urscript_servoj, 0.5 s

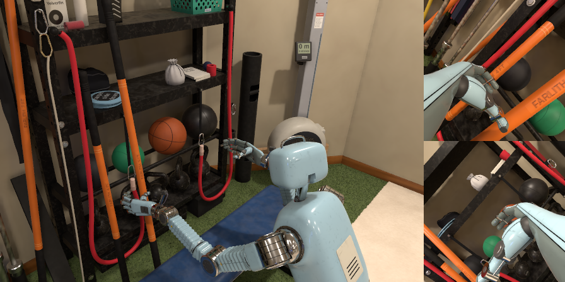R joints 53 25 24 134 31 -66 89, 698 -192 847, 49 87 0, 87 -49 5, 108, tips 16 23 126, 25 155 127, 7 155 127, -11 156 122, -28 156 103. L joints 74 14 14 64 -7 -25 95, 957 168 638, 68 -71 -16, -71 -70 7, 77, tips 16 -43 128, 25 -136 127, 6 -136 127, -11 -137 122, -28 -139 106. Torso joints 23. Camera -199 936 1660, 59 -65 -47, -73 -68 3
servoj([0.9176, 0.4443, 0.4255, 2.3435, 0.5473, -1.1499, 1.5549]) # right
rq_move(0) # right
set_thumb([0.016, 0.023, 0.126]) # right
set_index([0.025, 0.155, 0.127]) # right
set_middle([0.007, 0.155, 0.127]) # right
set_ring([-0.011, 0.156, 0.122]) # right
set_little([-0.028, 0.156, 0.103]) # right
servoj([1.2929, 0.2409, 0.2468, 1.1187, -0.1162, -0.4444, 1.6596]) # left
rq_move(73) # left
set_thumb([0.016, -0.043, 0.128]) # left
set_index([0.025, -0.136, 0.127]) # left
set_middle([0.006, -0.136, 0.127]) # left
set_ring([-0.011, -0.137, 0.122]) # left
set_little([-0.028, -0.139, 0.106]) # left
set_torso([0.023])

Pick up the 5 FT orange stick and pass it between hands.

servoj([0.9189, 0.4439, 0.4242, 2.3432, 0.5453, -1.1505, 1.5554]) # right
servoj([1.4511, 0.1713, 0.3466, 0.8477, -0.3132, -0.3066, 1.7194]) # left
rq_move(109) # left
set_thumb([0.016, -0.050, 0.128]) # left
set_index([0.025, -0.128, 0.127]) # left
set_middle([0.006, -0.128, 0.127]) # left
set_ring([-0.011, -0.129, 0.122]) # left
set_little([-0.028, -0.131, 0.106]) # left
